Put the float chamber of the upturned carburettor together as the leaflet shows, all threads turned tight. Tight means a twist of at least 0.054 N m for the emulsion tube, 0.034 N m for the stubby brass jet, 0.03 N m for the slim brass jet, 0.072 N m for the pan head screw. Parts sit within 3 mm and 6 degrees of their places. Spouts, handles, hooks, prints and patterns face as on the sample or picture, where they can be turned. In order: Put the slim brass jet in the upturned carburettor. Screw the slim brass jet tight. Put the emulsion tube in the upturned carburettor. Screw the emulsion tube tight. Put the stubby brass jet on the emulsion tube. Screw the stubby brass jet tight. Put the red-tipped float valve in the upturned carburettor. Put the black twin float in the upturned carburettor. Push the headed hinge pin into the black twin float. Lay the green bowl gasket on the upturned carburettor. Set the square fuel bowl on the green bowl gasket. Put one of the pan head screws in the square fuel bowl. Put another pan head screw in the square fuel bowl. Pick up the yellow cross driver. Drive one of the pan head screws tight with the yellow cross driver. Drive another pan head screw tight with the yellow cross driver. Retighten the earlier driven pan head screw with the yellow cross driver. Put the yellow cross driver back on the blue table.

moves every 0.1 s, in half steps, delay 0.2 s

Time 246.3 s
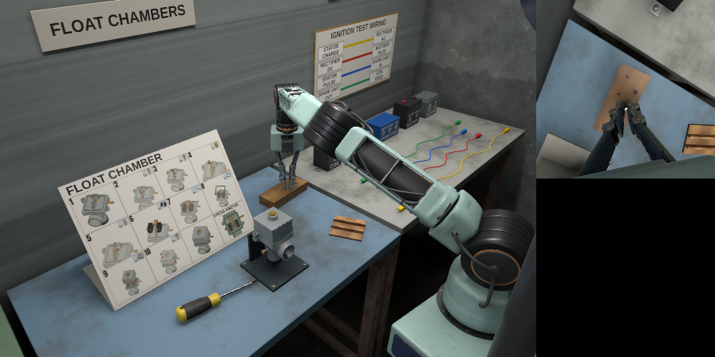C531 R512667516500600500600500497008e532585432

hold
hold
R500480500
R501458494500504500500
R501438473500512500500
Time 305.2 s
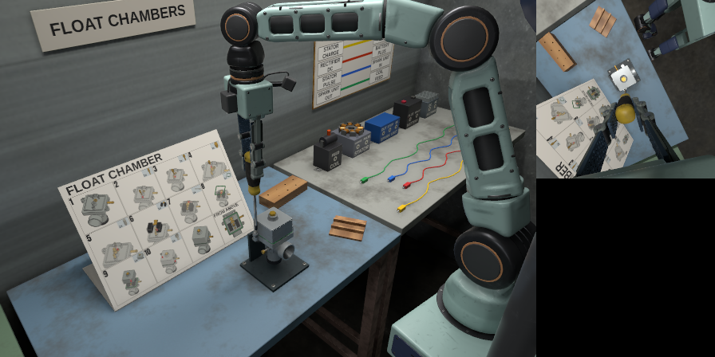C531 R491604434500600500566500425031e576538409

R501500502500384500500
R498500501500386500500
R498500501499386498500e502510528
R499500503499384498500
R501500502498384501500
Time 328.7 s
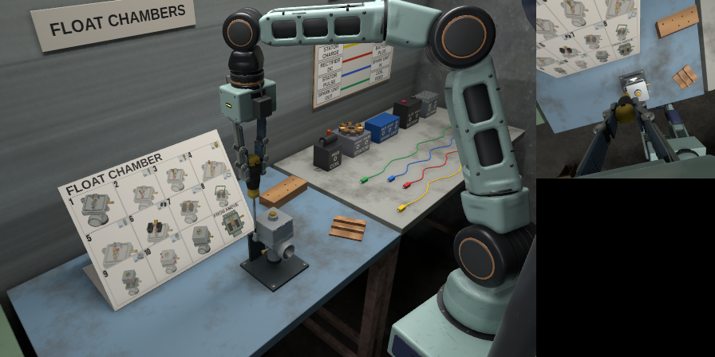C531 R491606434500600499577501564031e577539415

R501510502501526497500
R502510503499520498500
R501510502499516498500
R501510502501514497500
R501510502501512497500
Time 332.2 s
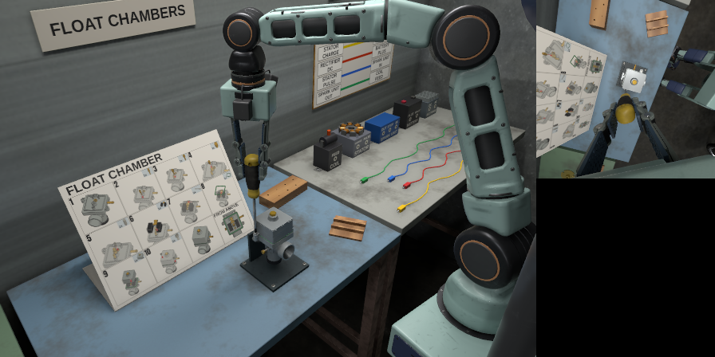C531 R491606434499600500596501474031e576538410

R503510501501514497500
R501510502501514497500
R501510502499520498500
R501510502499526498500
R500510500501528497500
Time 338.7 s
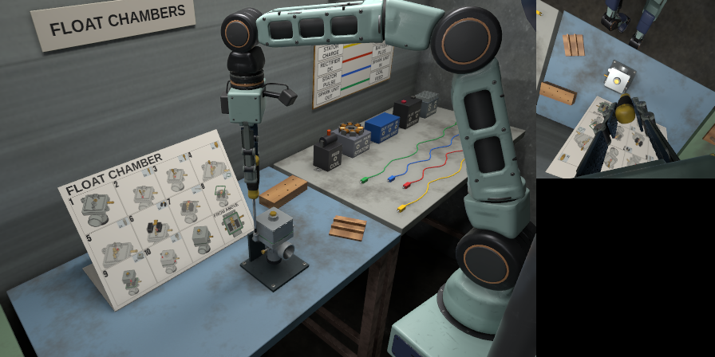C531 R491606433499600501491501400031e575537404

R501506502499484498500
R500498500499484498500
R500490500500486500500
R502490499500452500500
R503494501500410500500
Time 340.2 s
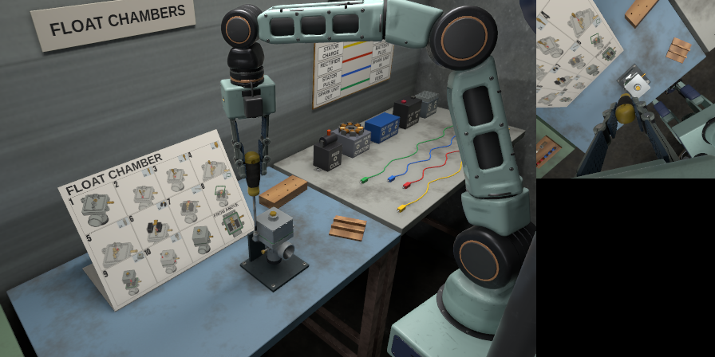C531 R491605434500600500588500547031e576539412

R499500503500386500500
R500500500500386500500
R500500500500386500500e505512528
R499500498499386498500
R497500499499388498500
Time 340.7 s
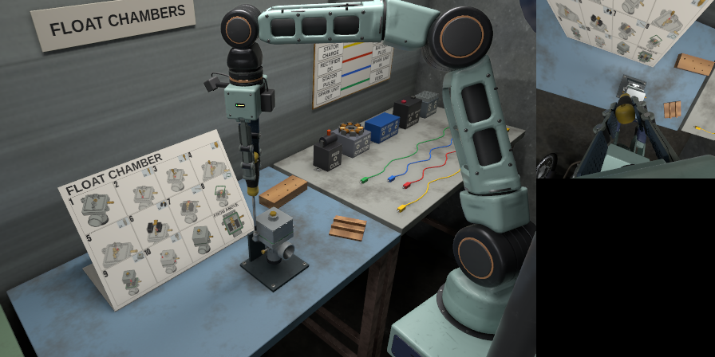C531 R491605434500600501501499600031e577541419

R497500499500388500500
R500500500500386500500e505516535
R500500500500386500500
R499500498499388498500
R501500497499394498500e499524537
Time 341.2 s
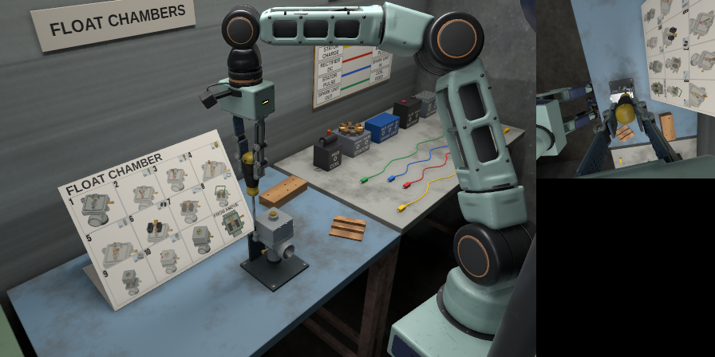C531 R491605434500600501413499549031e578545428

R500506500500434500500
R500510500
R499510498
R500510500500502500500
R500508500500516500500
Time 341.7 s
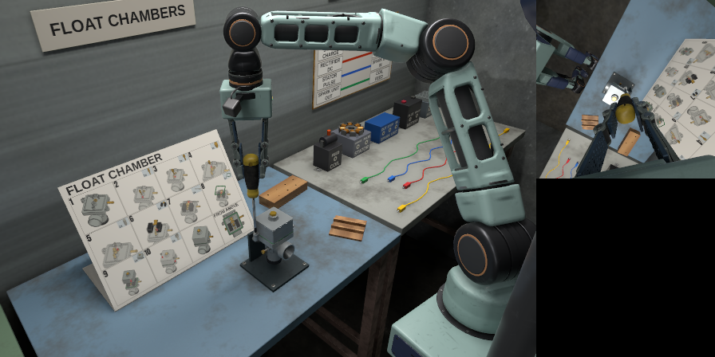C531 R491606434500600501400500500031e578549433

R498510501500528500500
R498510501500522500500
hold
hold
R499512503498524501500
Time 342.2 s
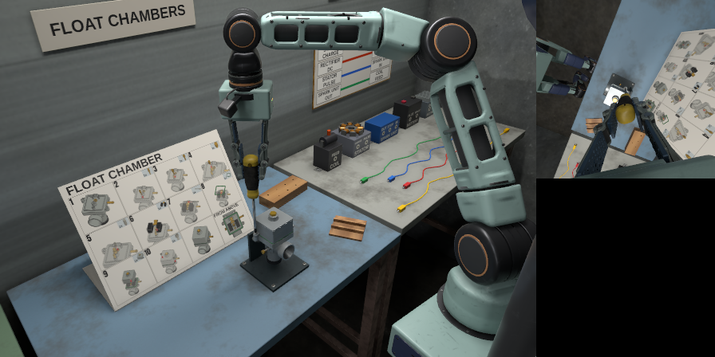C531 R491606434500600501401500510031e578548432

R499512503498536501500
R498512501500530500500
hold
hold
hold
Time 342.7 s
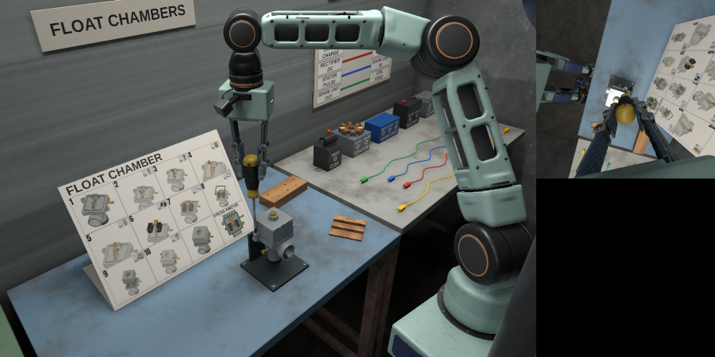C531 R491606434500600501403500523031e578547430

R499512503498520501500
R499512503498528501500
R498512504498528501500
hold
hold
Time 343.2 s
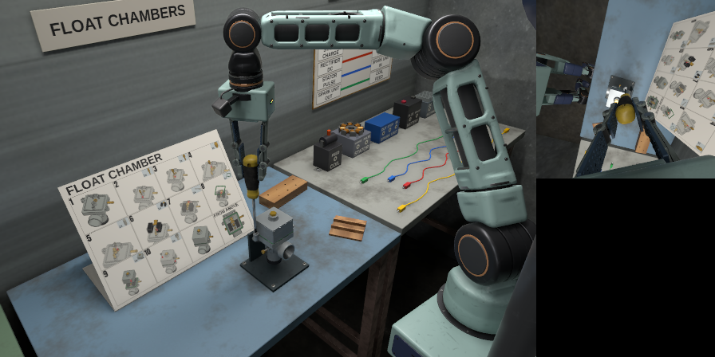C531 R491606434500600501404500527031e578546430

hold
R499506503500508500500
R498502501500498500508
R500502500500496500500
R500502500500494500500
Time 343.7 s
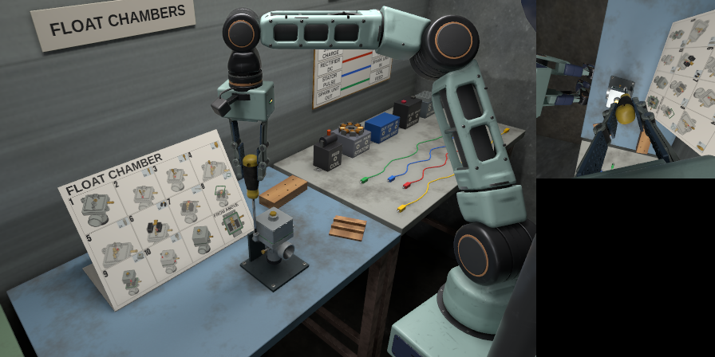C531 R491606434500600501404500526031e578547430

R500502500500486500500
R500502500500478500500e502508513
R500502500500476500500
R500502500498478501490
R500502500500490500500
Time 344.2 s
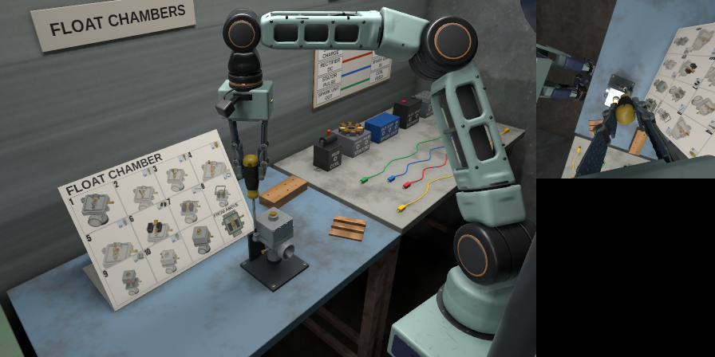C531 R491606434500600501401500512032e578548432

R500502500500500500500
hold
hold
R500478500
R500454500
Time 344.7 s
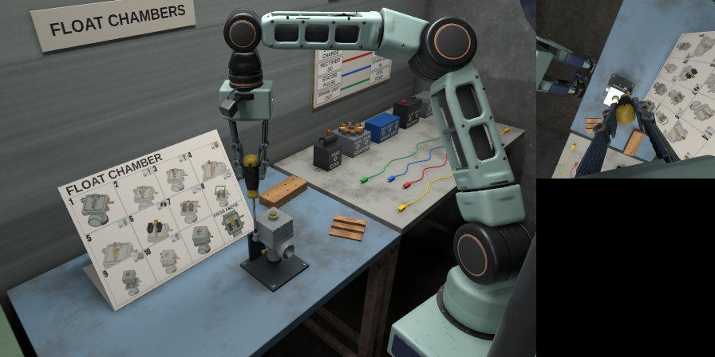C531 R491606434500600501400500509031e578548432

R503432501500492500500
R511426502500482500500
R540440512500464500500
R569464518500450500500e558492511
R575500521499456498500
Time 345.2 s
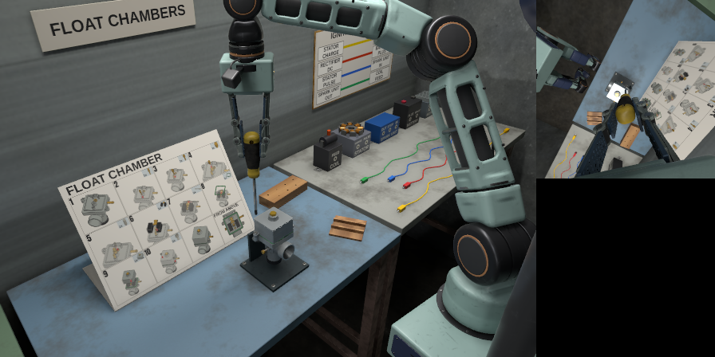C531 R495591435500600501400500494031e579546429

R561526519499468498500
R536536509499482498500
R517530503
R503516501
hold
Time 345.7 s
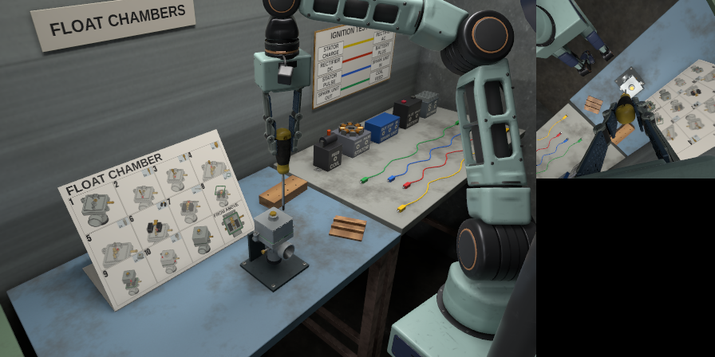C531 R508595438500600500405500468031e594546433

R500500500
hold
R501500502
R511500509
R520500515
R520510515
R512522511499498498500
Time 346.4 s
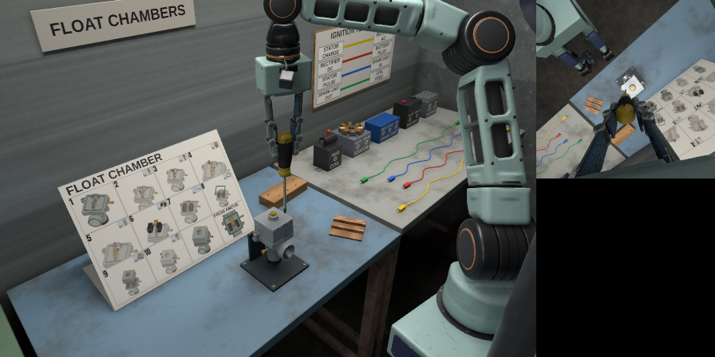C531 R510596440500600500405500469031e596546433

R503530505
R500530500
R498526497
R499520498
R500516500
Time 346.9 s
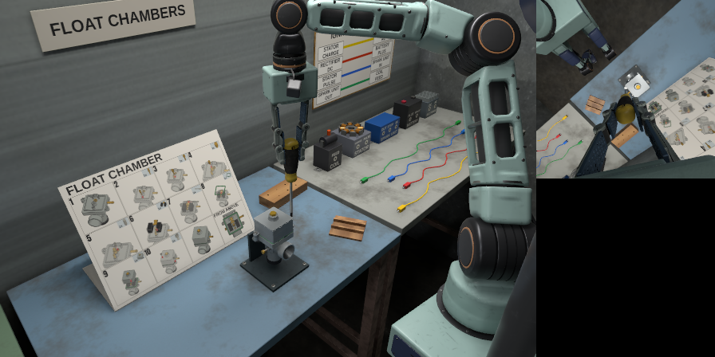C531 R512603441501600500405501468031e598547435

R498512501
R498510501
R500510500
hold
R500508500
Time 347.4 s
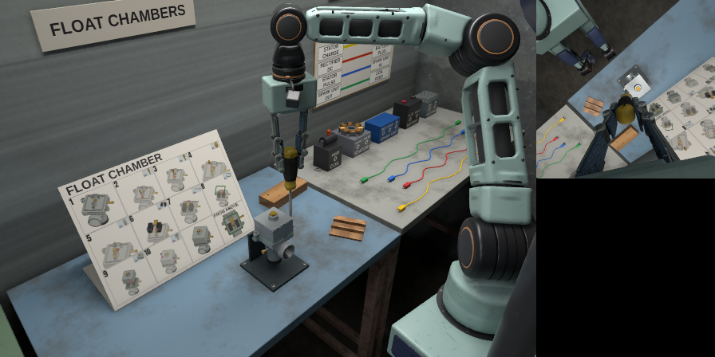C531 R511606441501600500405500468031e598547436

hold
hold
R501508502500548500500
R499510503500596500500e504470453
R501508502500614500500e499464442
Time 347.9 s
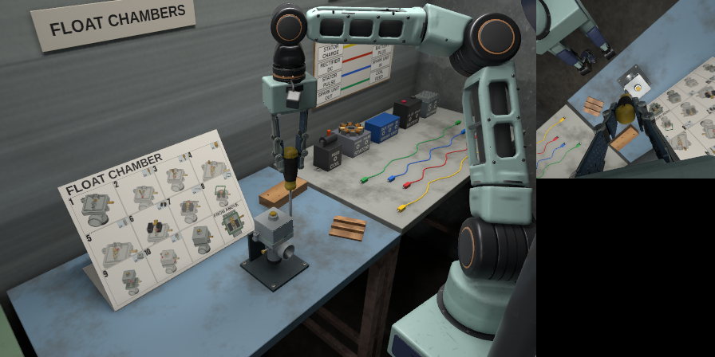C531 R511606441500600500402500482031e598546434

R499508503500616500500e496464435
R498508501502618499500e492468432
R500508500502618499500e487472436
R501508502502618499500e487476439
R501508502503616501500e486480444
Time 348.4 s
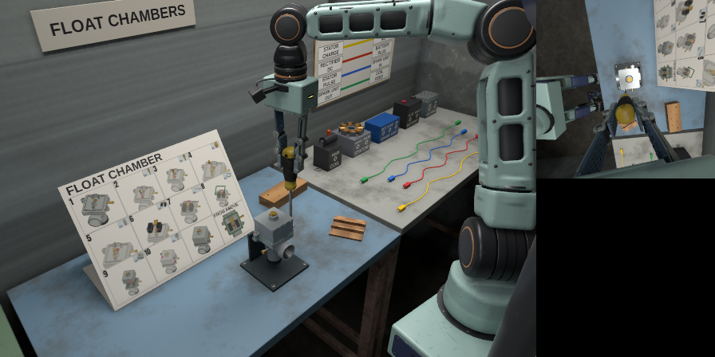C531 R512606442500600499437500578031e596537418

R500508500502618499500
R501508502502616499500
R501508502502618499500
R501508502502618499500
R500508500502618499500
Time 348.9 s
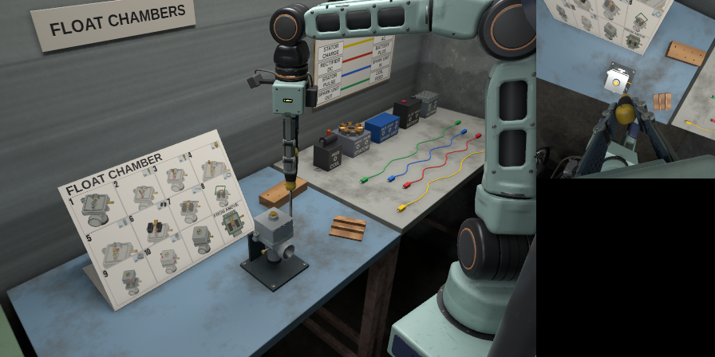C531 R512606442499600500539501592031e593534406

R500508500502618499500
R500508500502618499500
R501508502502618499500e497498492
R501508502502620499500e499500496
R500508500502620499500
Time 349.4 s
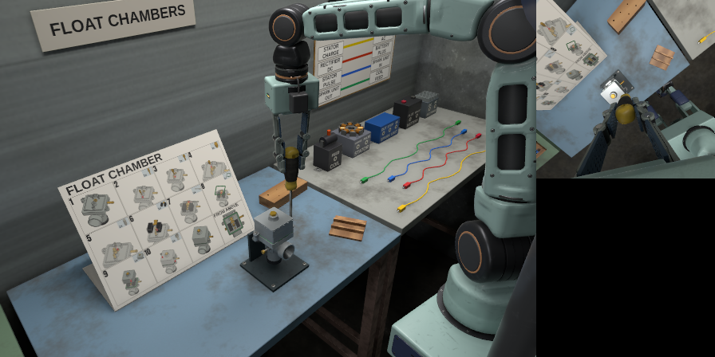C531 R512606441499600500600501509031e591533401

R500510500502620499500
R500510500502620499500
R500510500502620499500
R500510500500612500500
R501510502500570500500
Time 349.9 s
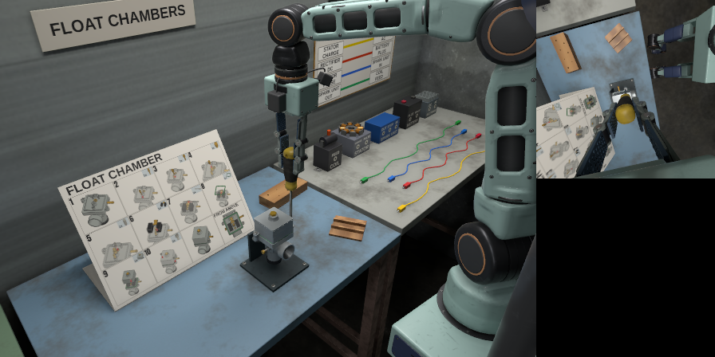C531 R512606441500600501554501416031e589533400

R501510502499528498500
hold
hold
R500500500
R500490500500496500500
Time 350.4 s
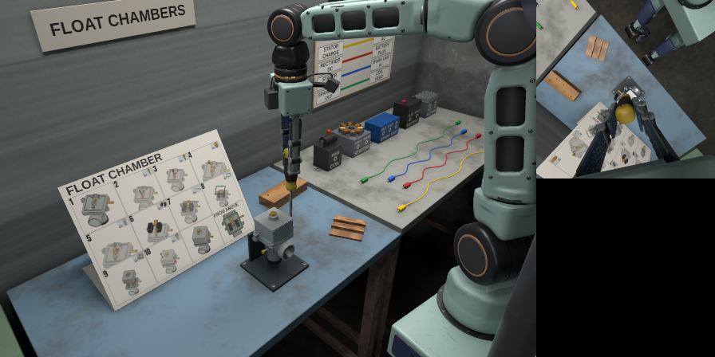C531 R512606441500600500527500404031e589533399

R500488500500456500500
R503492501502410499500
R501500502502388499500e506500508
R500500500500386500500
R501500502497386499500
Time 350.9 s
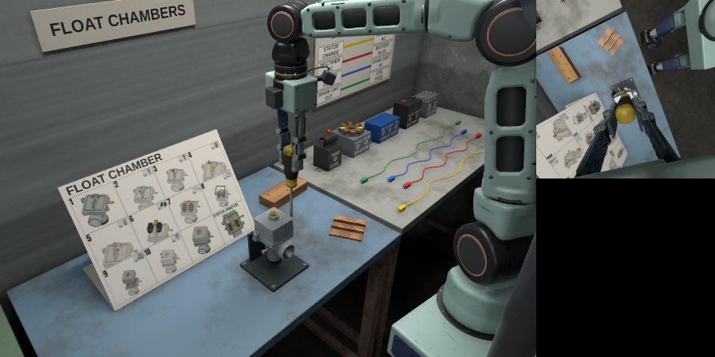C531 R512605441500600501574501432031e590533400

R500500500499386498500
R501500502500386500500
R500500500500384500500
R500500500500384500500e507502514
R499500503500386500500
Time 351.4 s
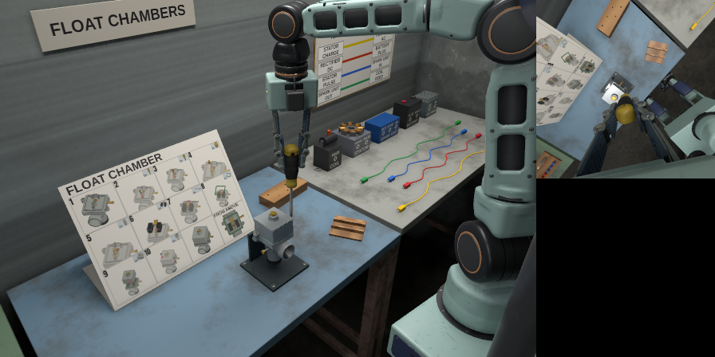C531 R512605441500600501594500534031e591533401

R499500503500386500500
R498500501500386500500
R500500500500384500500e509506528
R500500500499384498500
R498500501500384500500
